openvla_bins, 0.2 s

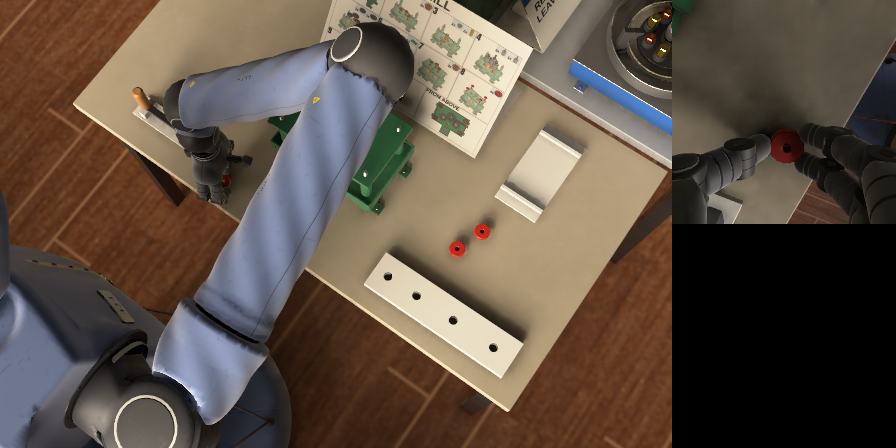R -242 -96 1839, 4 28 96, -24 93 -26, 23, tips 0 -23 176, 15 23 177, -15 21 177. Base. Camera 2509, -5 -27 -96

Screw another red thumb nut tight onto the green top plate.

128 128 128 128 128 128 9 128 135 125 128 123 126 128 123 126 128 128 128
